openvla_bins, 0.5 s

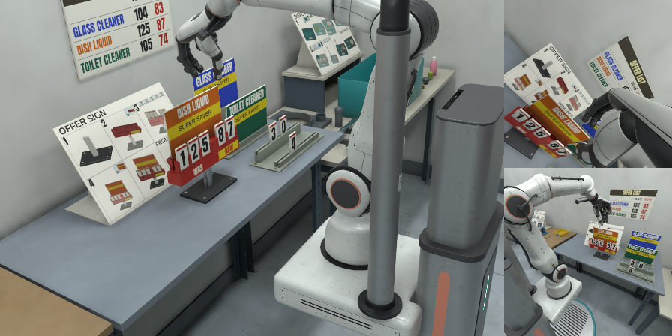R -121 -258 1429, 19 66 73, -83 -29 48, 47, tips 21 32 177, 34 101 178, 9 100 178, -14 57 94, -30 56 85. Base. Camera 1626, -7 -89 -46

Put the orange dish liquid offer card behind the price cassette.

147 126 112 128 128 128 93 128 128 128 128 128 128 128 128 128 128 128 128 128 128 128 128 128 128
